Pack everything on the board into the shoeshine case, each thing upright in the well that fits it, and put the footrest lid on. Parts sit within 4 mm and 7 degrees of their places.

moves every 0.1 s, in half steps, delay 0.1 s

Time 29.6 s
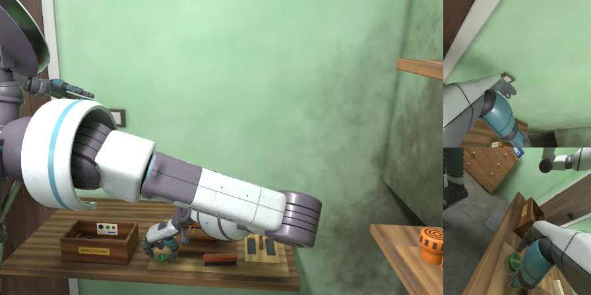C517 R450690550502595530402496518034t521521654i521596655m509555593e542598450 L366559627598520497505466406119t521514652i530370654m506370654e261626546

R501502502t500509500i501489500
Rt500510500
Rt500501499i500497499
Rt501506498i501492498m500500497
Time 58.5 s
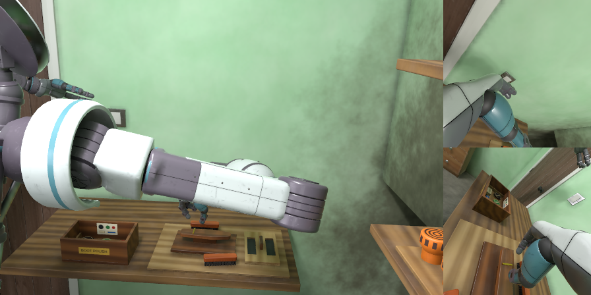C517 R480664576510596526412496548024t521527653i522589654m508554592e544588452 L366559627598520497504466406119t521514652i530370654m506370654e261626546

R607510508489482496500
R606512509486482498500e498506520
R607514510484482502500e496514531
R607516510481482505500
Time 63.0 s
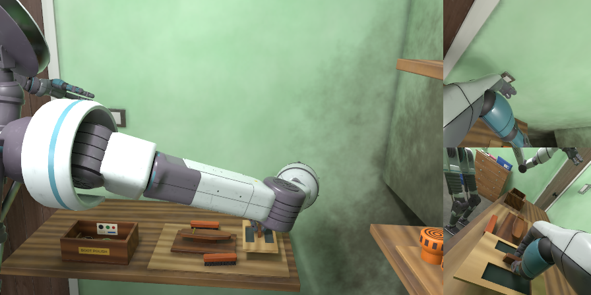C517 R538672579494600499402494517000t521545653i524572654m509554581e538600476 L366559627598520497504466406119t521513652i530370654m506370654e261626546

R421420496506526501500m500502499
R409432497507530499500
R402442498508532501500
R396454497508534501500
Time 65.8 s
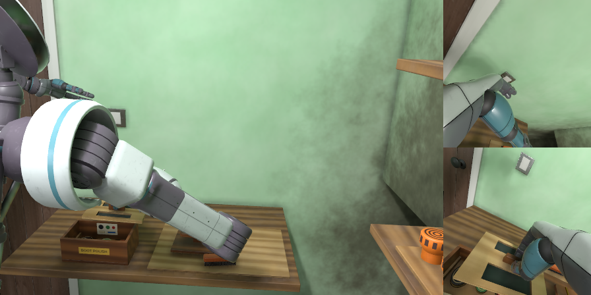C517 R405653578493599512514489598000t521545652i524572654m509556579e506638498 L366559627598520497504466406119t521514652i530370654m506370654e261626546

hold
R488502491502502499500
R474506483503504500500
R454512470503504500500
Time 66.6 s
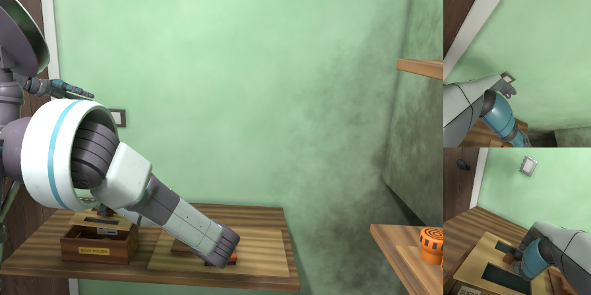C517 R395657571493599515518487598000t521545652i524572654m509556579e497645499 L366560627598520497504466406119t521514652i530370654m506370654e261626546

R494530495e499508488
R500526497e504506489
R500516497
R501512494
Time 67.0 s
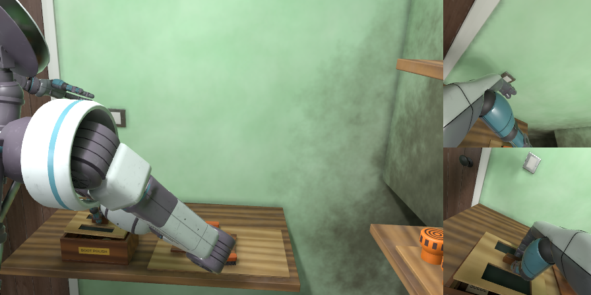C517 R392663569494599515519486597000t521545652i524572654m509556579e495648498 L366560627598520497504466406119t521513652i530370654m506370654e261626546

R502508493
R505510496496500501500
R506514501
R504522505493500498500
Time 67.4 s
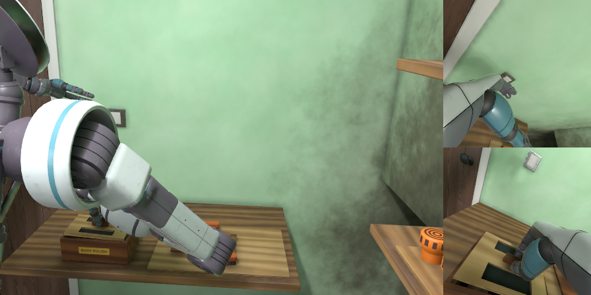C517 R393665568494599514519487597000t521545652i524572654m509556579e496648496 L366559627598520497504466406119t521514652i530370654m506370654e261626546

R497530505492500493500
R494538505495500491500
R494544502498500491500e490506503
R497542500499500493500
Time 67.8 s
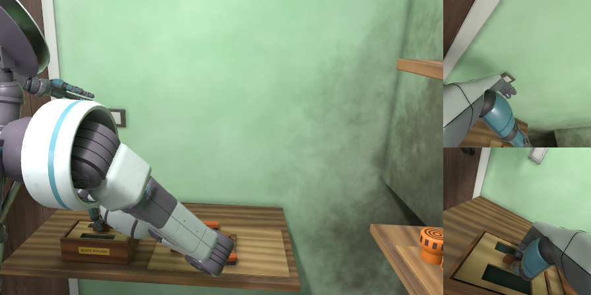C517 R393672569497600510518491598000t521545652i524572654m509556579e494650496 L366560627598520497505466406119t521514652i530370654m506370654e261626546

R500532500
R502522499t504515495
R500512500
R499506498
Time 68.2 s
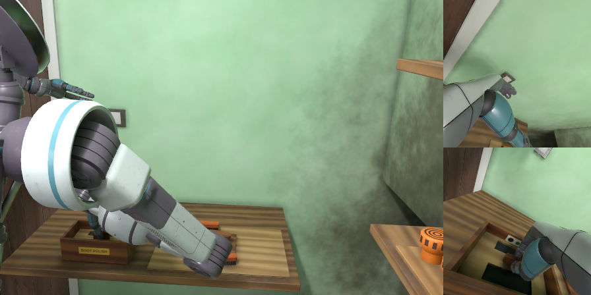C517 R392679569501600509518491598000t521545653i524572654m509556579e493651495 L366559627598520497505466406119t521514652i530370654m506370654e261626546

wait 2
Rt503511497i502489497
R500500500t501504499i501496499
Rt500499500i500501500
hold
Rt500499500
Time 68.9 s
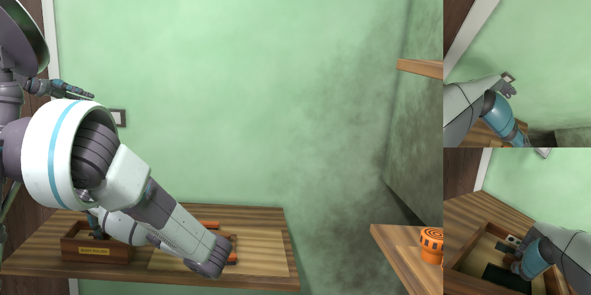C517 R392679569500600509518491598000t521544653i524574655m509556579e493651495 L366560627598520497504466406119t521514652i530370654m506370654e261626546

Rt500499500i499500500
Rt500497500i499502500
R500498500i500503500
R500488500
R500472500t501498500i500501500m500498503
R500452500t500498500m500499504e500488520
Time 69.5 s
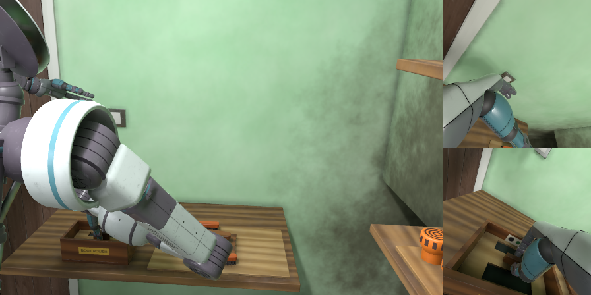C517 R392679569500600509518491598005t521541653i524576655m509556579e493651495 L366559627598520497504466406119t521513652i530370654m506370654e261626546

R500436500i499501500m500499509e498484530
R498422501m500501506e494482538
R500422500i500501500m500500503e490484539
R500434503m500500503
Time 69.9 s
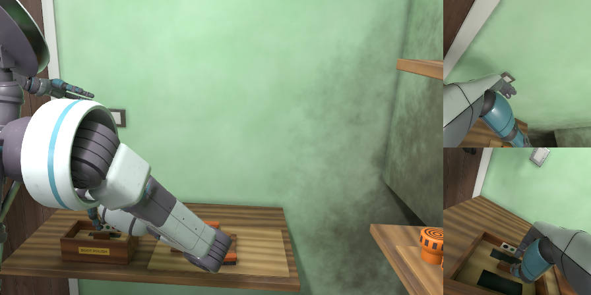C517 R392666569500600510518490598006t521539653i523577655m509555587e492648500 L366559627598520497504466406119t521513652i530370654m506370654e261626546

R500456500m500500503
R500476500
Rm500500503
hold
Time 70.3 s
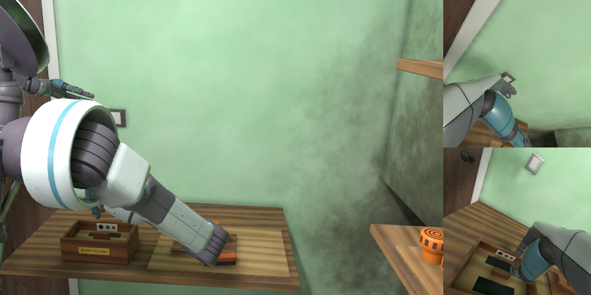C517 R392656569500600510518491598007t521539653i524578655m509555590e491646505 L366560627598520497504466406119t521514652i530370654m506370654e261626546

hold
Rt500497501i499505501m500500502
Rt500478504i499526501m499503512
Rt497451499i500555492m497532540
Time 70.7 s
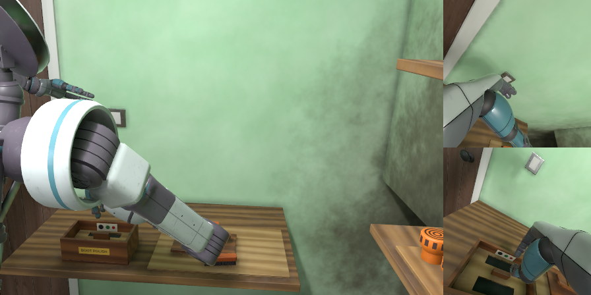C517 R392656569500600509518491598010t521537653i523581655m509555593e491646505 L366559627598520497504466406119t521514652i530370654m506370654e261626546

Rt498433485i503568479m496572543
Rt500443478i503550478m497594525
Rt501466481i506525486m500570502
Rt502483486i505512491
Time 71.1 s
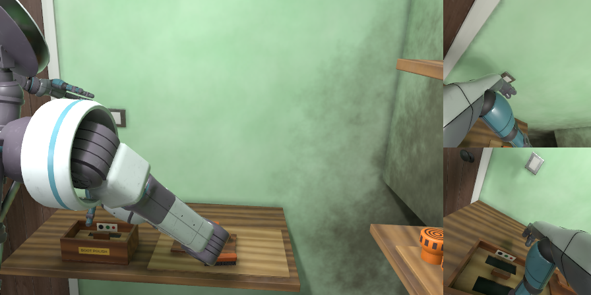C517 R392656569500600509518491598119t518467640i525651636m504636640e491646505 L366559627598520497504466406119t521514652i530370654m506370654e261626546

Rm501514494
hold
hold
R509502498500494500500t500504503i500497504m500497504
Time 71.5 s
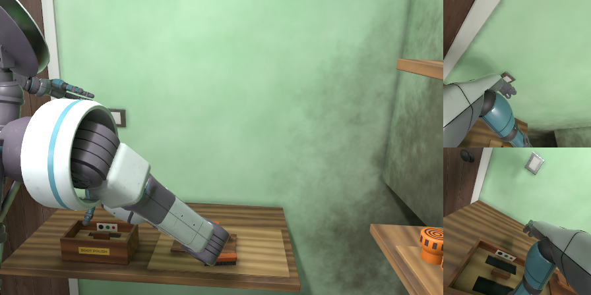C517 R392656569500600509518491598119t521456630i530659630m506659632e491646505 L366559627598520497504466406119t521513652i530370654m506370654e261626546

R520504497503488500500t500507507i500493507m500493507
R538506493504482499500t500510510i500490510m500490510
R551508491506476501500t500509508i500495505m500495505e587460445
R565512490507470499500t500504503i500495504m500495504e607442426
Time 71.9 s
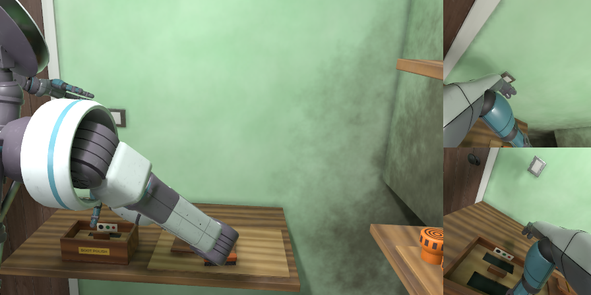C517 R397657568500599511508489599119t521464638i530652639m506652640e497644501 L366560627598520497504466406119t521514652i530370654m506370654e261626546

R574514488509466498500t500502501i500496503m500497502e616428412
R577512485510464497500m500497502e613416404
R579514484509462495500t500501501
R579514484509462495500
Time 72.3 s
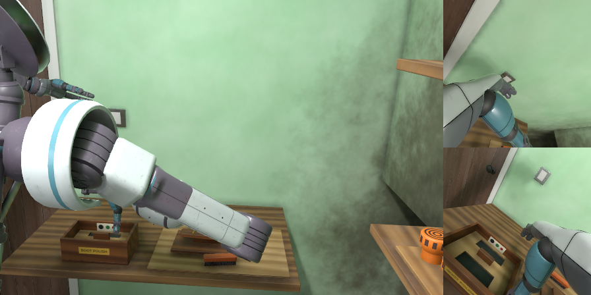C517 R412660565500598517484483597119t521467641i530647642m506648643e519630485 L366559627598520497504466406119t521513652i530370654m506370654e261626546

R579516487508464494500i500497501m500499501
R579516487507464492500t500498498i500500501m500500501
R579516487505464491500t500500499i500501500m501500500
R580516488504464489500t500501500m500500499
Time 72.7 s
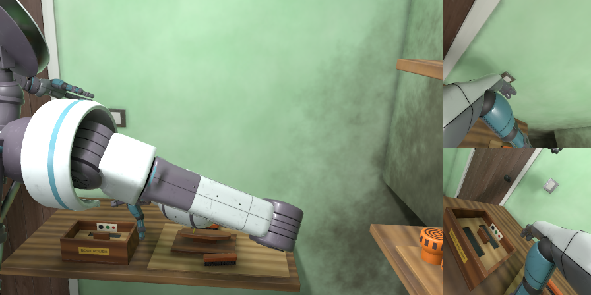C517 R428663562501597522458480588119t522469642i530646643m506647644e535611467 L366559627598520497504466406119t521513652i530370654m506370654e261626546

R580516488503464488500
R580516488500464487500
R578516490497464487500
R578516490496464485500
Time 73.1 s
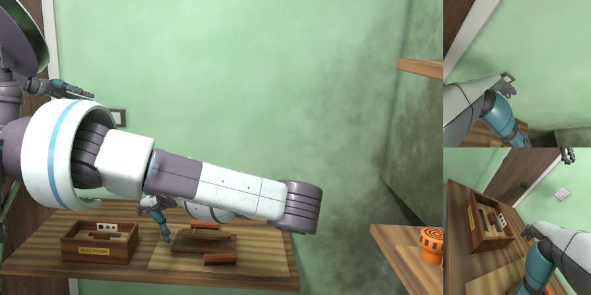C517 R444667560504597525435484574119t522470642i530647642m506647643e543593455 L366559627598520497504466406119t521513652i530370654m506370654e261626546

R579516491495464487500
R579516491494464489500
R578516490493466491500
R577516491491466492500
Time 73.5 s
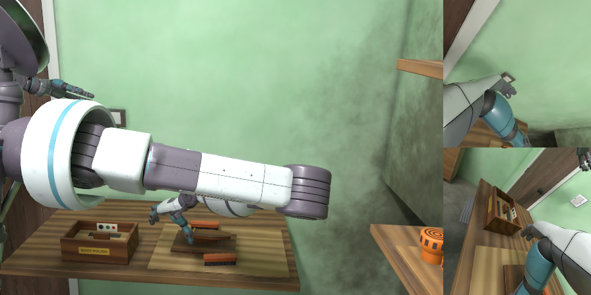C517 R460670557506597523417492555119t522470642i530647642m506647643e546581449 L366559627598520497504466406119t521514652i530370654m506370654e261626546

R577516491491466492500
R577518491489464493500
R578520490489462496500
R579520491489462499500
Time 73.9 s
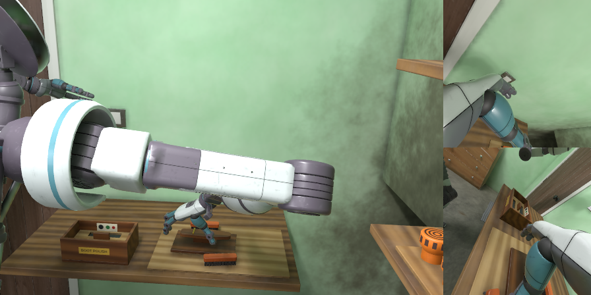C517 R476674555506598520405499532119t522470642i530647642m506647643e547577447 L366559627598520497505466406119t521514652i530370654m506370654e261626546

R579520491489462499500e499504516
R575518489492464499500e499504518
R571518490493466501500
R559520492494470502500
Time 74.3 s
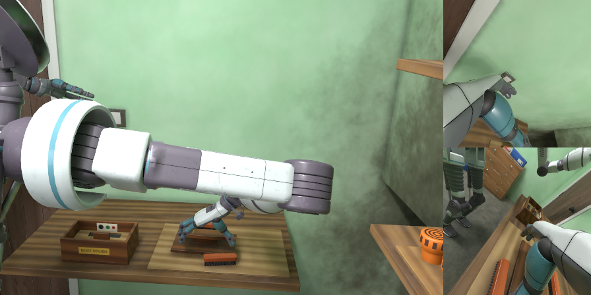C517 R492678552501599515400500506119t522470642i530647642m506647643e547577449 L366560627598520498505466406119t521513652i530370654m506370654e261626546

R549518495496476501500
R535516496497482500500
R523514497497488500500
R512510499
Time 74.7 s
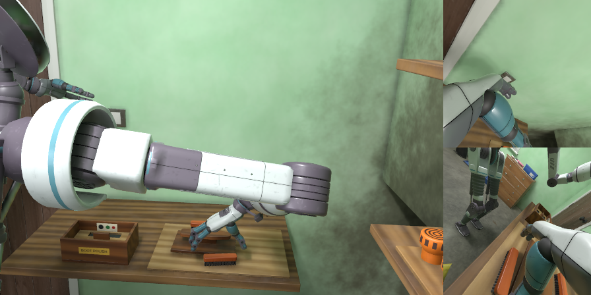C517 R501681551497599513401499490119t522470642i530647642m506647643e546580451 L366559627598520497505466406119t521513652i530370654m506370654e261626546

R504504499499498498500
hold
hold
R500520500t500503502i500496503m500498502
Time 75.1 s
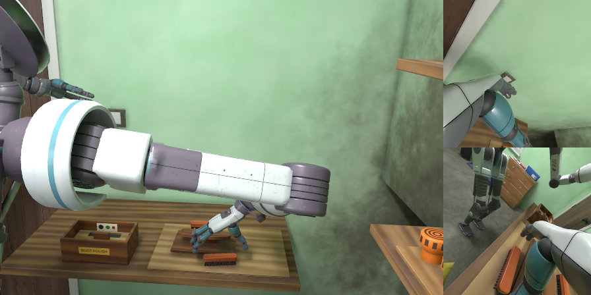C517 R502682551498599513401499488119t522470642i530647642m506647643e546581452 L366559627598520497505466406119t521514652i530370654m506370654e261626546

R501540502t500506504i500492505m500495504
R500542500t500510506i500489507m500492506
R500526500t500510506i500494504m500490507
R500510500i500495503m500496503
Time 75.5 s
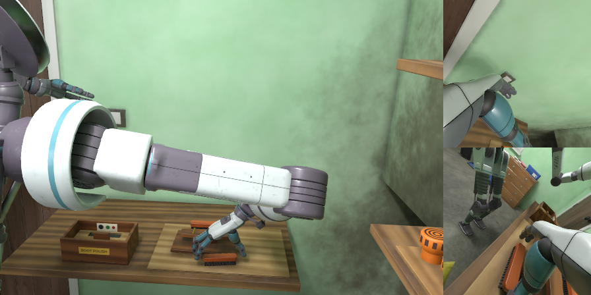C517 R502689551498599512401499488119t521477646i530639648m506641648e545583454 L366560627598520497505466406119t521513652i530370654m506370654e261626546

R500504500i500496503m500495503
Rt500497498i500498501m500499500
Rt500502500i500492503m500494503
Rt500501501i500498501m500498502
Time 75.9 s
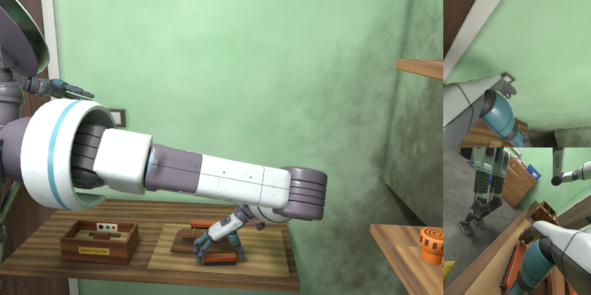C517 R502689551498599513401499488119t521480648i530634651m506636651e545584454 L366559627598520497504466406119t521514652i530370654m506370654e261626546

Rt500503501i500497501m500499500
Rt506506503i500497501m500500499
Rt504506503
Rt501510503
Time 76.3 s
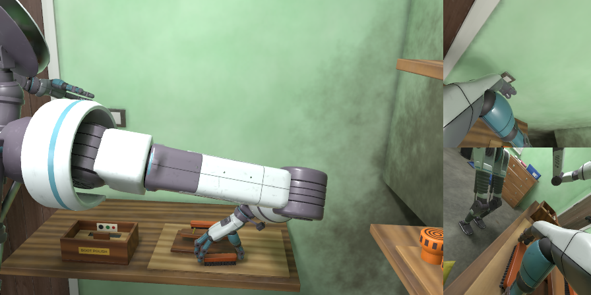C517 R502689551498599513401499488119t524485651i530629653m506633652e545584454 L366559627598520497504466406119t521514652i530370654m506370654e261626546

Rt498510502
Rt496513502
Rt497519502
Rt497520502
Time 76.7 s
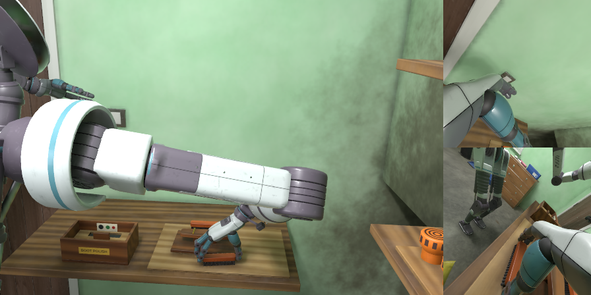C517 R502689551498599513401499488119t522493653i530632652m506633652e545584454 L366559627598520497504466406119t521513652i530370654m506370654e261626546

Rt500520502
Rt503520501
Rt505519501
hold
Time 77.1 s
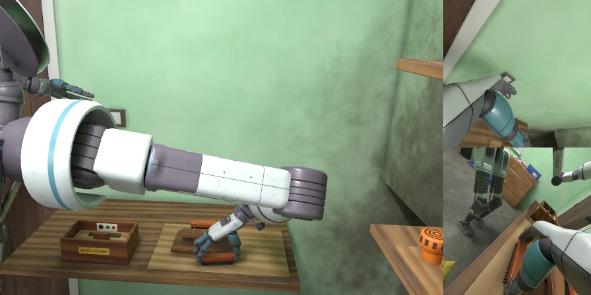C517 R502689551498599513401499488116t521500654i530637650m506636651e545584454 L366559627598520497504466406119t521514652i530370654m506370654e261626546

hold
hold
R497488500
R493474501
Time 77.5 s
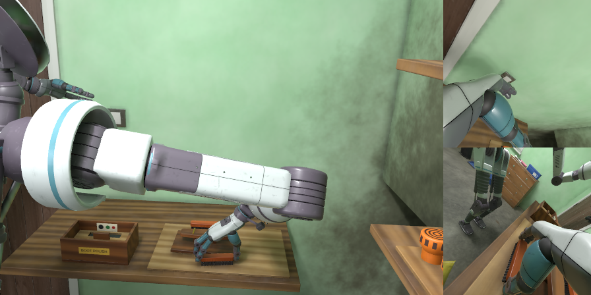C517 R502689551498599513401499488116t523500653i530638650m506637651e545584454 L366560627598520497504466406119t521514652i530370654m506370654e261626546

R478456504502502499500
R459448509503502498500
R435442515506504495500
R418446518508506494500e502484506
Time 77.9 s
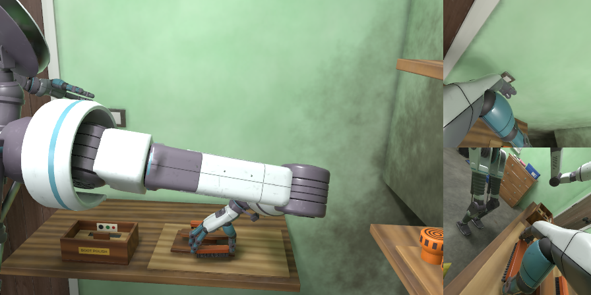C517 R496680552500599514401501490116t524501654i530638650m506637651e546581453 L366559627598520497504466406119t521514652i530370654m506370654e262626546

R404452519508506494500
R400458522509504495500
R398466522508504497500
R398470522509506498500
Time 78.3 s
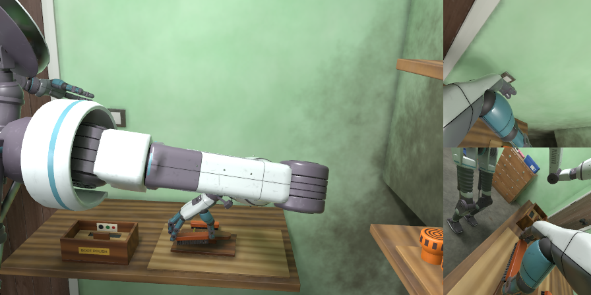C517 R477671557505598520400507494116t524501654i530638650m506637651e546580456 L366560627598520497504466406119t521513652i530370654m506370654e261626546

R396472523
R396474523505504503500
R394478524505504506500e486524557
R396482523503504508500e484524561
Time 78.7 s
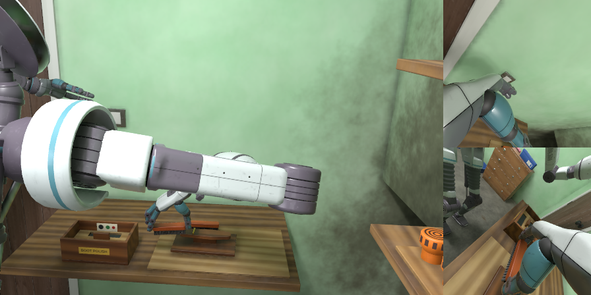C517 R455665562506597523400507498116t524501654i530638650m506637651e544585465 L366559627598520497504466406119t521514652i530370654m506370654e261626546

R397484524503502510500e480530562
R394486524501502512500e475536565
R396488526501502512500e470536569
R396490526500502510500e467536571
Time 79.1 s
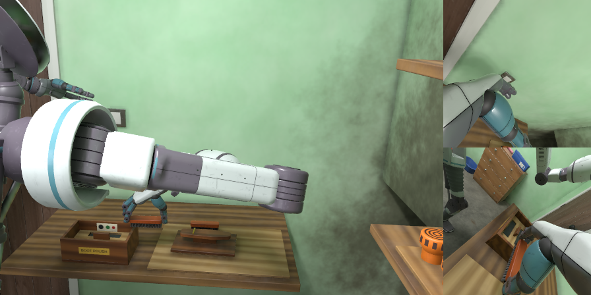C517 R434662567501597524400501500116t524501654i530638650m506637651e540591478 L366559627598520497505466406119t521514652i530370654m506370654e261626546

R397494524500502510500e461538571
R397496524500502510500e459538570
R400502522502502509500e456538567
R408504521502502506500
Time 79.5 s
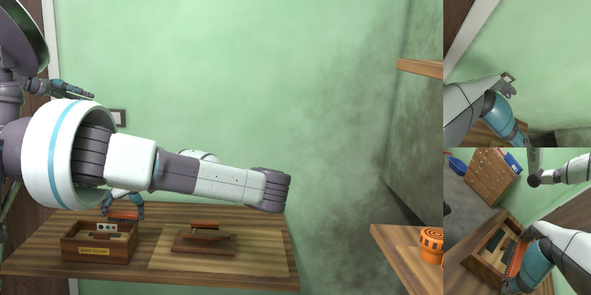C517 R412661573495597524400495502116t524501654i530638650m506637651e532599494 L366560627598520497505466406119t521514652i530370654m506370654e261626546

R422508517502502506500
R439512512
R462516507502502503500
R480516503
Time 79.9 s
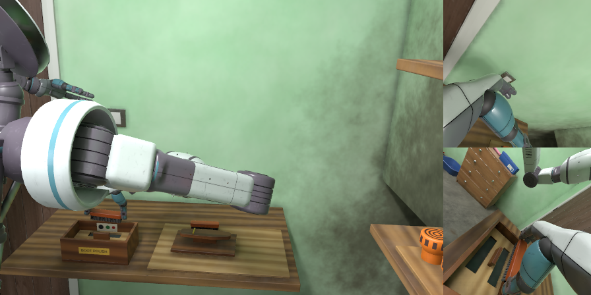C517 R397663576493597525400492503116t524501654i530638650m506637651e523606505 L366560627598520497505466406119t521514652i530370654m506370654e261626546

R493512501
hold
hold
hold
R499510498
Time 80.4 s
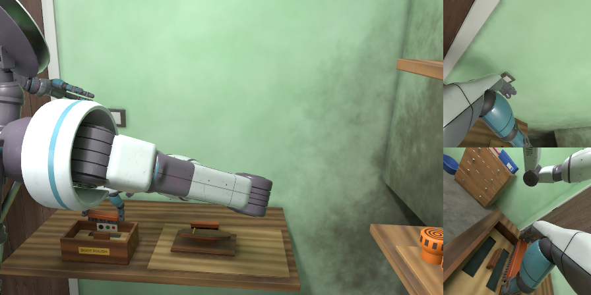C517 R395665577492596526400491504116t524501654i530638650m506637651e522608506 L366559627598520497505466406119t521513652i530370654m506370654e261626546

R497524500500500497500
R498538501500502497500
R498542501
R500540500
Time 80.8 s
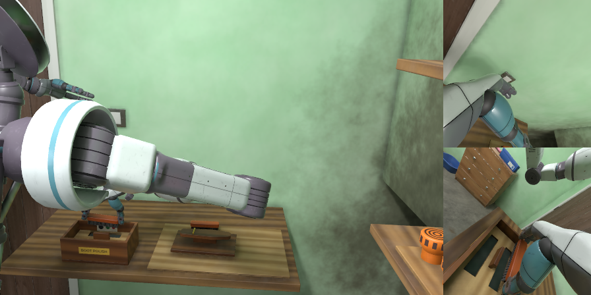C517 R395669577494596526400492504116t524501654i530638650m506637651e521610506 L366559627598520497505466406119t521514652i530370654m506370654e261626546

R500530500
R499522498
R500516497
R500510497e500496500
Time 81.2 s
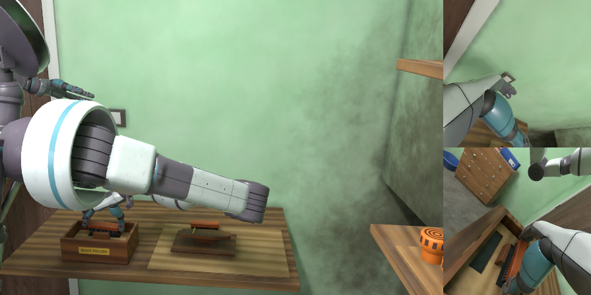C517 R395676577494596526400492505116t524501654i530638650m506637651e520613505 L366559627598520497505466406119t521514652i530370654m506370654e261626546

R503506498499500498500
R502504503492500499500
R502510506484498499500
R497512510482498494500
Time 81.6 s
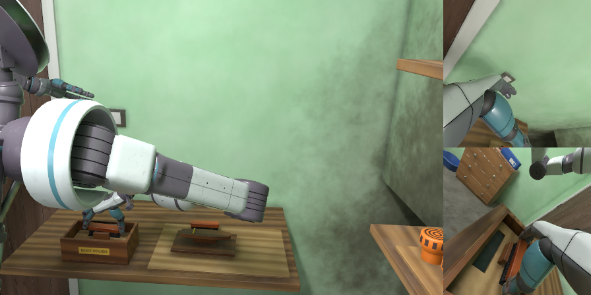C517 R395678576494597524400493505116t524501654i530638650m506637651e519613506 L366559627598520497504466406119t521514652i530370654m506370654e261626546

R495514509480500488500
R494508505487500490500
hold
hold
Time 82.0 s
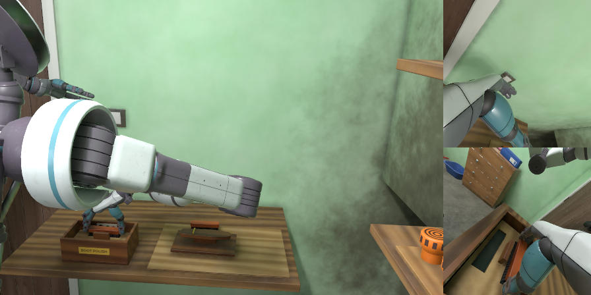C517 R395680577500599512400499505116t524501654i530638650m506637651e515612512 L366560627598520497505466406119t521513652i530370654m506370654e261626546

hold
Rt500512501i500492503m500497501
Rt500504500i500497501m500499500
Rt500499500i500501500m500501500
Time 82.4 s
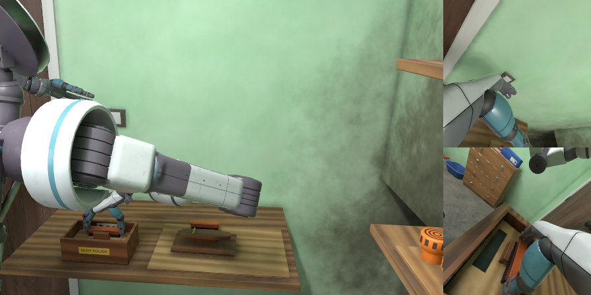C517 R395680577500599512400500504116t524501654i530638650m506637651e515612512 L366559627598520497504466406119t521514652i530370654m506370654e261626546

Rm500501499
Ri500500499m500501499
R497500500t500500501i500501499m500501499
R496500501t500498500i500503497m500503498
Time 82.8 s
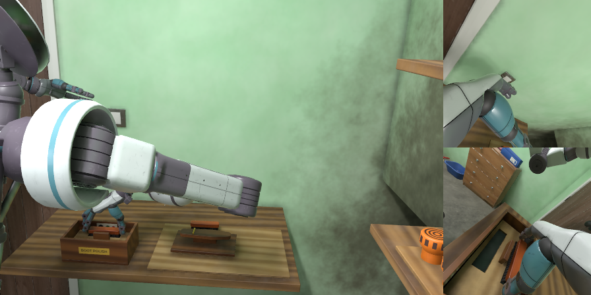C517 R395680577500599512400499504119t524498653i530640649m506638650e515612512 L366559627598520497504466406119t521513652i530370654m506370654e261626546

R493498501t499492500i500505496m500506496
R493488501t498487497i500506495m500509493
R493474501t498483494i500507494m500511491
R493454501t499482492i500508493m500511491
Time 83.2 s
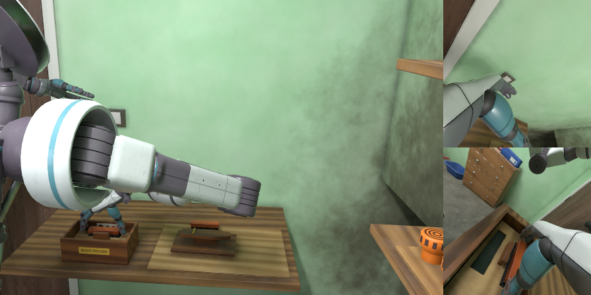C517 R393679577500599512400499504119t523490653i530644645m506644646e514612513 L366560627598520497505466406119t521513652i530370654m506370654e261626546

R493438501t500485491i500509491m500511490
R496422501t497489493i500507493m500508493
R504420502t497495496i500504497m500504497e511460511
R542454515503500500500t500498498i500500501m501500500e527466486
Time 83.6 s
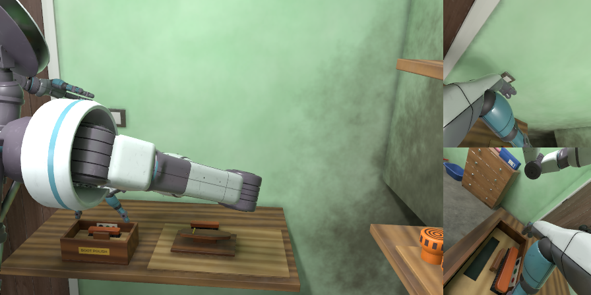C517 R392667577500599512400499505119t522471644i530654636m506657634e515608515 L366559627598520497504466406119t521514652i530370654m506370654e261626546

R581496528507500502500i500498502m500498502e541478458
R604520536510498503500i500497502m500497502
R608520538513498500500t500499499i500497502m500497502
R608520538513500497500i500497503m500497503
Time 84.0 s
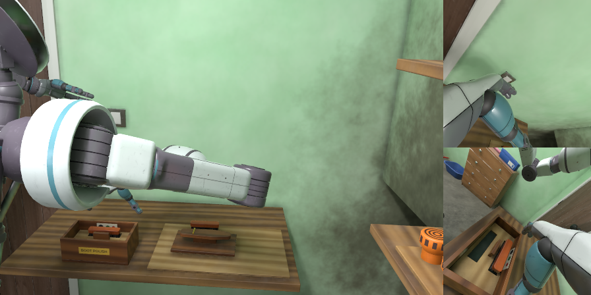C517 R406663582499599516400498504119t522468641i530654637m506657635e522603509 L366560627598520497504466406119t521513652i530370654m506370654e261626546

R604522536512502496500i500497503m500497503
R602520537509500495500i500497503m500497503e529484459
R604522538508500494500i500497502m500497502e523484467
R605522540i500497502m500497502e516486475
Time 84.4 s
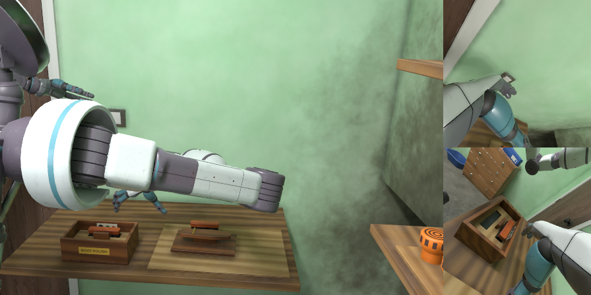C517 R427667590500597525400500503119t521468641i530650640m506653639e530600498 L366559627598520498505466406119t521514652i530370654m506370654e261626546

R605522540501502494500m500498502
R605522540496500495500m500497502
R603524541495500497500m500497503
R603522541492500499500
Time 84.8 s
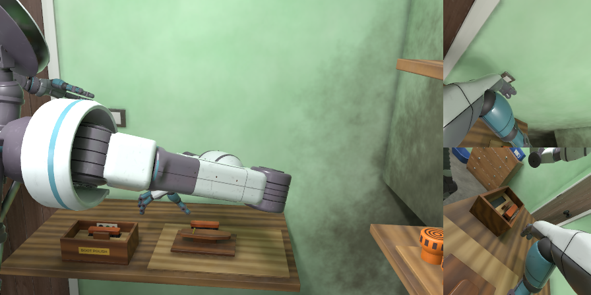C517 R449672598503597525400502503119t521467641i530647642m506650641e532598494 L366559627598520497505466406119t521514652i530370654m506370654e261626546

R602524540489500499500e494500515
R599524539488500501500e488500524
R592524537488500501500
R579522533491500502500
